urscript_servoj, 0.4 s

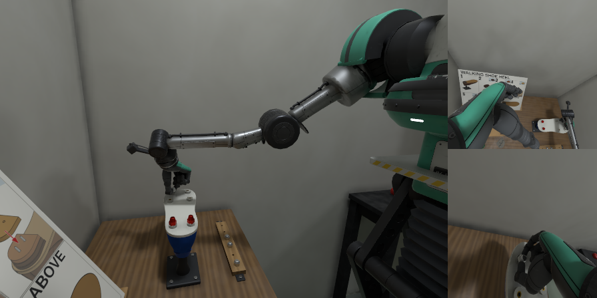R joints 45 12 1 42 -27 -98 107, 518 -439 168, 0 0 -100, -46 -89 0, 5, tips 17 33 106, 18 61 108, 6 44 64, -10 41 58, -21 40 52. L joints 71 18 -25 100 57 -106 85, 498 31 646, -4 -73 -68, -93 -23 29, 96, tips 15 12 123, 21 -106 124, 4 -106 125, -13 -107 122, -28 -104 102. Torso joints 428. Base. Camera 514 262 494, -23 -94 -24, -97 23 2
servoj([0.7789, 0.2122, 0.0101, 0.7272, -0.4683, -1.7117, 1.8613]) # right
rq_move(243) # right
set_thumb([0.017, 0.033, 0.106]) # right
set_index([0.018, 0.061, 0.108]) # right
set_middle([0.006, 0.044, 0.064]) # right
set_ring([-0.010, 0.041, 0.058]) # right
set_little([-0.021, 0.040, 0.052]) # right
servoj([1.2326, 0.3131, -0.4371, 1.7398, 0.9891, -1.8415, 1.4904]) # left
rq_move(0) # left
set_thumb([0.015, 0.012, 0.123]) # left
set_index([0.021, -0.106, 0.124]) # left
set_middle([0.004, -0.106, 0.125]) # left
set_ring([-0.013, -0.107, 0.122]) # left
set_little([-0.028, -0.104, 0.102]) # left
set_torso([0.428])
set_base([0.000, 0.000, 0.0000])

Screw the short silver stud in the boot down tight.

servoj([0.6526, 0.2387, -0.0197, 0.9348, -0.4357, -1.6703, 1.6597]) # right
rq_move(234) # right
set_thumb([0.018, 0.030, 0.106]) # right
set_index([0.018, 0.062, 0.108]) # right
set_middle([0.006, 0.043, 0.065]) # right
set_ring([-0.010, 0.041, 0.059]) # right
set_little([-0.021, 0.040, 0.053]) # right
set_base([0.000, 0.000, 0.0002])
